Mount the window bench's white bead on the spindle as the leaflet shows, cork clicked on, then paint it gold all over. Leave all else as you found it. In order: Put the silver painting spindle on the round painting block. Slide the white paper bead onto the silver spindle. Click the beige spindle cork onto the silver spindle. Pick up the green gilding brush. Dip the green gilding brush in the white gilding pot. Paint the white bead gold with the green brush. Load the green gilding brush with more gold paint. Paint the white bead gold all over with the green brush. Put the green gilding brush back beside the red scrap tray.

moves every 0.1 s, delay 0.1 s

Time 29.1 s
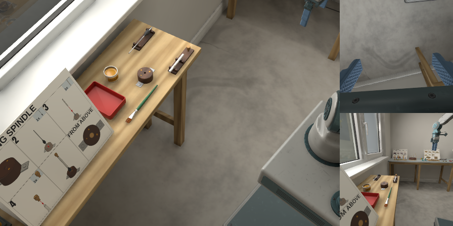C556 R615753515500600499432500426110e623654438

hold
B505500500
B518500500
B534500500
B546500500
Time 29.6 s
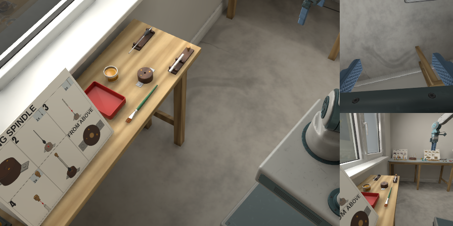C556 R610753520500600499432500426110e617654443

B551500499
B549500499
B540500499
B525500500
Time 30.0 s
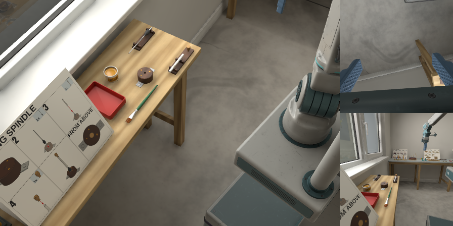C556 R595753534500600499432500426110e603654456

hold
hold
hold
hold
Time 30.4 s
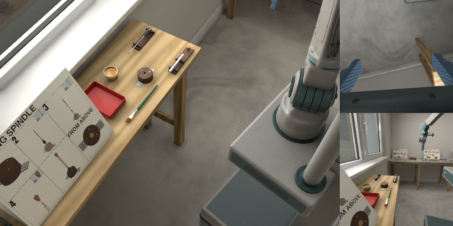C556 R594753535500600499432500426110e601654458

hold
hold
R484507503501494498487
R467514506502487496473
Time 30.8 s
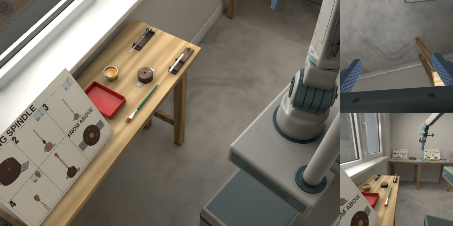C556 R592754536501600500435501424097e601654459

R457518508503483495500
R455518508503483494485
R454518507503482494500
R453518507504482494485
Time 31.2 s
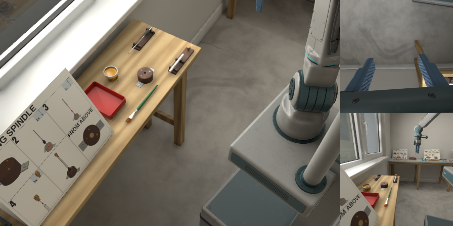C556 R573762539509599505457509410068e595657467

R452517506504482494500
R451516506503482495493
R451516506503483494500
R452516506504483494500
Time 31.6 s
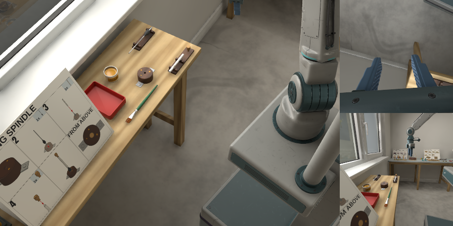C556 R552769542516598513483516403046e586662476

R451516505504483494500
R451515504503482494500
R450514504504482494500
R450514503504483494500e470520515
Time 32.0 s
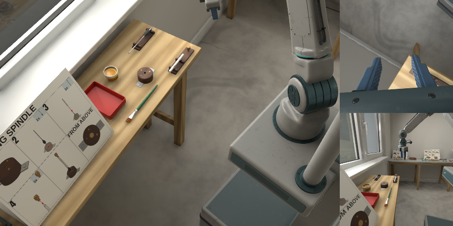C556 R531776544520595523510521403046e573669483

R451514502504483493500
R452513503504483493500
R451512502504483493500
R451511501504483493500
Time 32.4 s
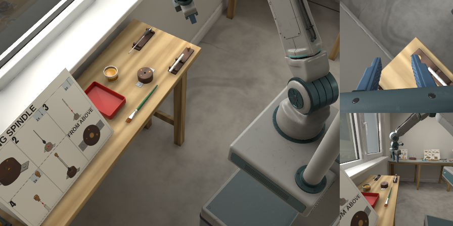C556 R510781545523592533537523410046e559679488

R452511500505483493500
R453510499505483493500
R454510499504483493500
R455509499504483493500
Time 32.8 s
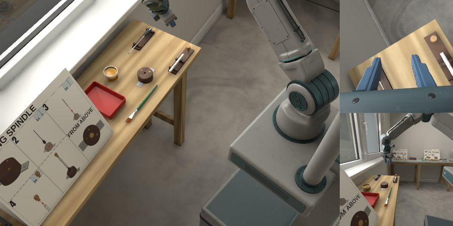C556 R489786545523587544561523424046e544689488

R456509498504483493500
R456508497505483493500
R459508497504483493500
R465506498504485494500
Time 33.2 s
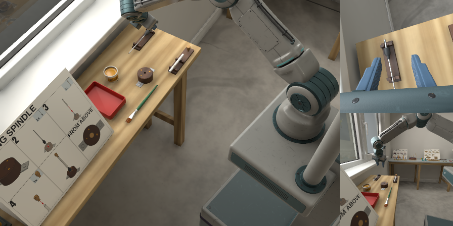C556 R470790544520582554580519443046e532701485

R479503499503491497500
R493501499501497499500
hold
hold
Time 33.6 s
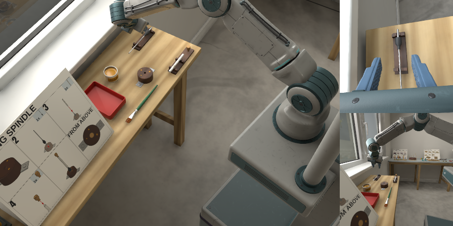C556 R465790544518580558585517450046e529704484

R503515509500500500497e500511508
R506531518500501500500e499522514
R508543524500501500496
R509543525500501501494
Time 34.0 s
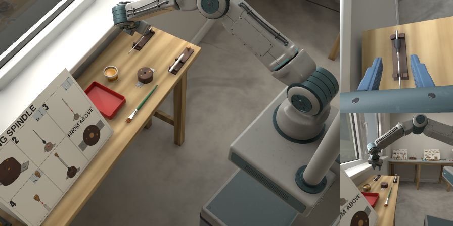C556 R467801550519580557584517449039e528712488

R508539523
R507533521
R506524516
R504515511
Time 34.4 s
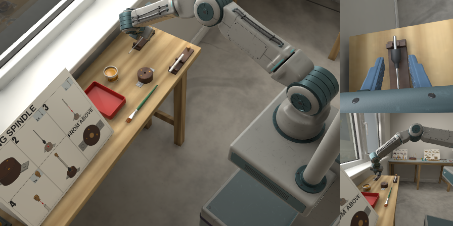C556 R470816559519580557584517448037e527723493

R502507506
hold
hold
R500500500500500500463
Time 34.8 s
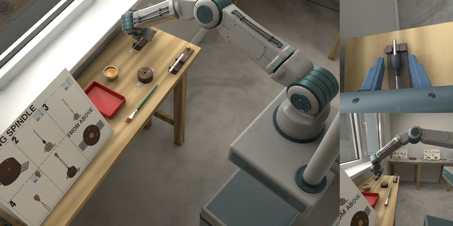C556 R471818561518580557584517449037e527725493

hold
hold
hold
R500498499
R500490499
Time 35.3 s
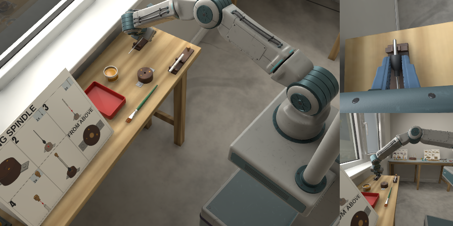C556 R471818561518580557584517449017e527725493

R500480500
R500473500
R500474500
R500484500
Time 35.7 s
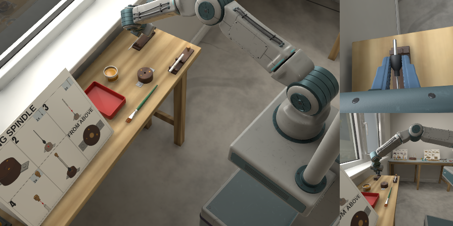C556 R471809560518580557584518449017e529718493

R500495500
hold
hold
R504482498499496495500
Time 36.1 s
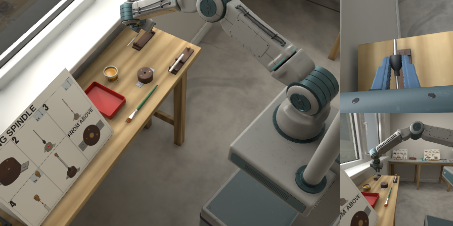C556 R471807560519580557584517449017e529717492

R509464495497493490500
R516454490493492488500e515470499
R522456486490492488500e521468502
R526458482487493490500
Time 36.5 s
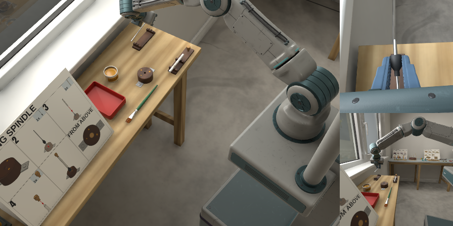C556 R475792557524581554590502457017e535705492

R528459479485494493500
R528463477484495495500
R528467476482496497500
R526472476481498499500
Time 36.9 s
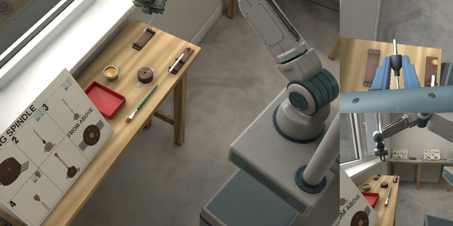C556 R487775548527588538593485467017e547691492

R523477476481499501500
R518483477481501503500
R514487478481502504500
R509491480482503505500
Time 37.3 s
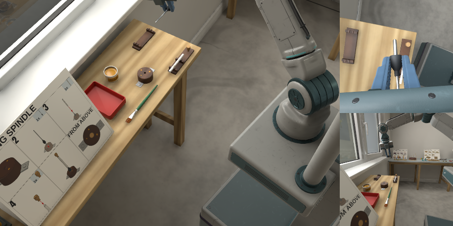C556 R496766538525596513594480472017e558685494

R506495481482504506500
R501500482483505507500
R498504483483505508500
R494507484484506509500e513512517
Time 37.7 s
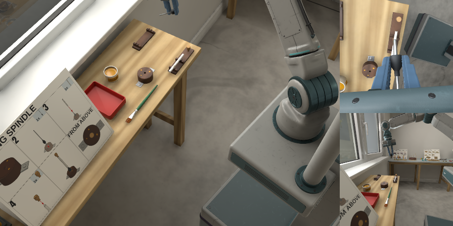C556 R497765530515598487594482472017e564686498

R491511486485507509500
R488515487485507509500
R485518487485507509500
R482522487486508509500
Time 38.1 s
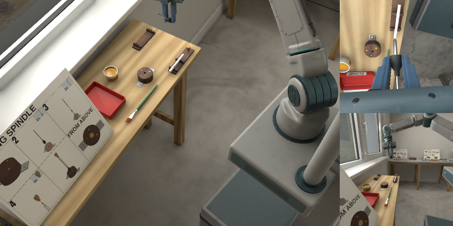C556 R493770524500594465593487466017e568693505

R480526487486508510500
R478530486487508511500
R478534486487508511500
R478538485488508511500
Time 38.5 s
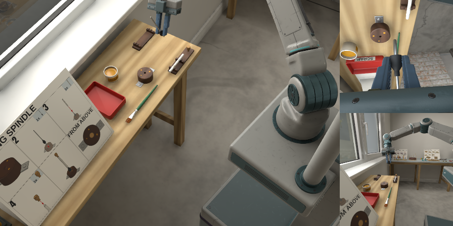C556 R484782518482584448590493458017e569705513

R478541485488508511500
R480539485490508511500
R485533486492507509500
R492519491496504506500
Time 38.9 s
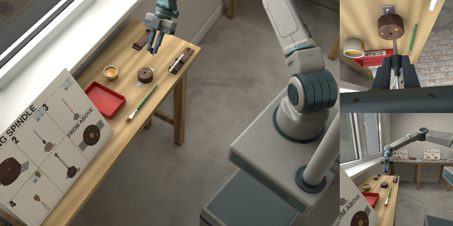C556 R475798511464570438585498448017e571721519

R497507497
hold
R501500500
R500501498
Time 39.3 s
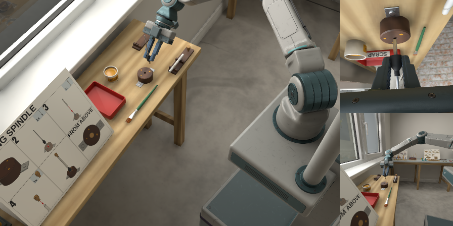C556 R474801510460567438584500446017e572723520

R495504493497500502500
R490507487493500504500
R489508485493500504500
R491507486494500504500
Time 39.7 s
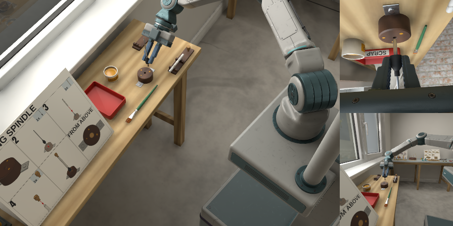C556 R471804506458562434584500446017e571728521

R495507492
R498507498
R500507500
R500506500
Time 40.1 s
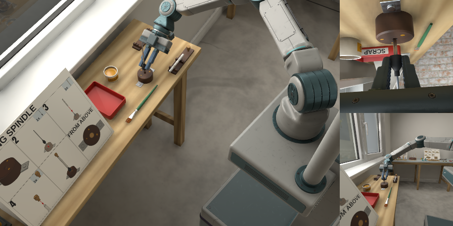C556 R469806503456558431584500446017e570732521

hold
R500501500
hold
hold
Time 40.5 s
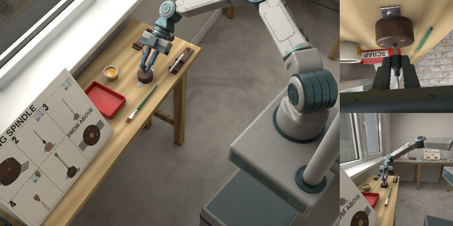C556 R469808503456558431584500446017e570733521

R500505500
R500510500
R499512500
R500510500499500500523
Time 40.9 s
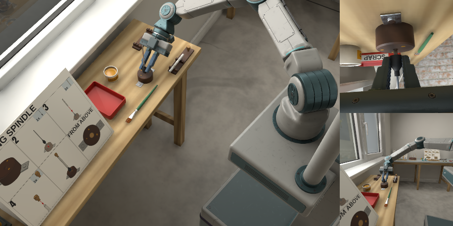C556 R469811503456558431584500446017e569735522

R500506500
hold
R500501500501500500500
R501499502
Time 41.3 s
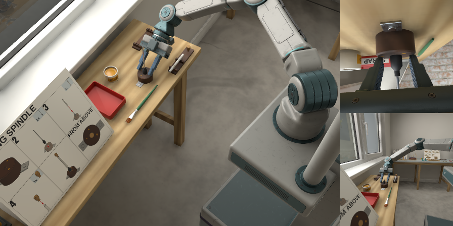C556 R469812503456557431584500446040e569737522

R507490511
R513480520502500499497
R515482519508500496500
R514490512513500492497
